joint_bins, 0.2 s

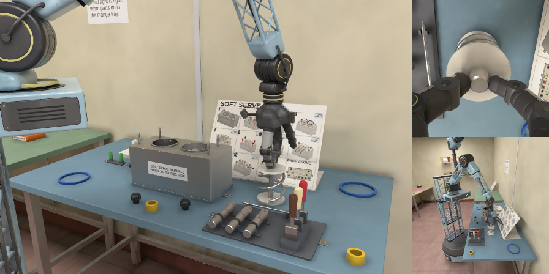R joints 9 48 11 107 -17 24 -25, 702 0 139, 3 2 -100, 78 62 4, 19, tips 0 -23 176, 30 123 159, 0 18 178, -30 123 159. Torso joints 607. Base. Camera 147 -847 486, 36 90 -26, 93 -38 -3

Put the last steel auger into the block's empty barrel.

128 128 128 128 128 128 128 4 128 137 123 128 125 130 128 116 120 128 125 130 128 128 128 128
